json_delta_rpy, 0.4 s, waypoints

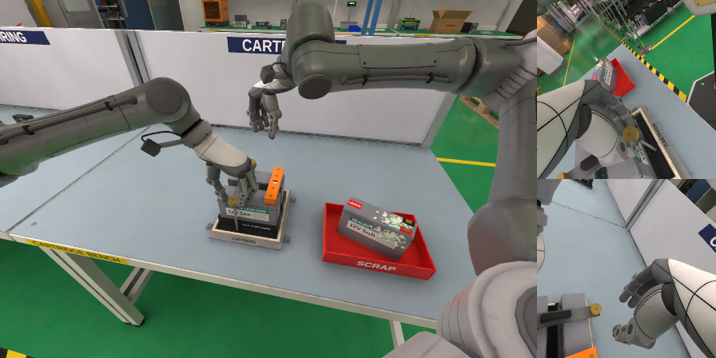R 607 -232 225, 0 0 -100, 97 24 0, 36, tips 14 25 134, 25 77 135, 6 77 135, -12 77 132. L 504 -108 126, 0 0 -100, 59 81 0, 22, tips 15 -32 134, 26 -68 135, 6 -72 136, -12 -63 131. Base. Head -24 39. Camera 134 -36 484, 71 -31 -63, -40 -92 0

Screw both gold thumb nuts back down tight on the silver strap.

{"right": {"position": {"x": -0.8, "y": 0.7, "z": 0.2}, "rotation": {"roll": 0.0, "pitch": -0.1, "yaw": 0.0}, "thumb": {"thumb_x": 0.2, "thumb_y": 0.7, "thumb_z": -0.7}, "index": {"index_x": 0.1, "index_y": -0.2, "index_z": -0.6}, "middle": {"middle_x": 0.0, "middle_y": 0.3, "middle_z": 0.1}, "ring": {"ring_x": 0.0, "ring_y": 0.1, "ring_z": 0.0}}, "left": {"position": {"x": 4.0, "y": 9.2, "z": 50.0}, "rotation": {"roll": -0.2, "pitch": 0.1, "yaw": -0.2}, "grip": 0.35, "thumb": {"thumb_x": -1.6, "thumb_y": 6.9, "thumb_z": 0.4}, "index": {"index_x": -0.7, "index_y": -8.9, "index_z": 0.5}, "middle": {"middle_x": 0.0, "middle_y": -4.3, "middle_z": -0.6}, "ring": {"ring_x": 0.0, "ring_y": -13.0, "ring_z": 0.0}}, "head": {"pan": 0.1, "tilt": 0.0}}
